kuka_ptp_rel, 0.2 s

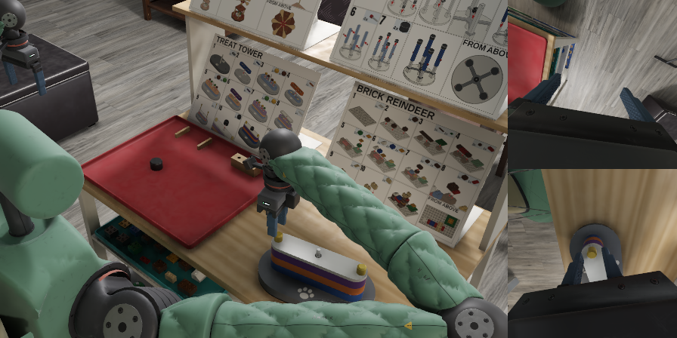R joints 134 71 -112 140 -67 92 -25, 464 -297 141, 0 0 -100, 100 3 0, 34. L joints 122 87 -92 119 107 -115 35, 516 551 227, 0 0 -100, 0 100 0, 110. Torso joints 454. Camera -339 -710 989, 68 40 -61, 52 -86 1

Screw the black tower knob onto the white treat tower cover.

R: PTP_REL {A1 -0.35, A2 -5.10, A3 0.18, A4 -1.05, A5 1.04, A6 -2.87, A7 1.86}
L: PTP_REL {A1 0.00, A2 -0.04, A3 0.00, A4 -0.05, A5 0.01, A6 -0.01, A7 -0.01}
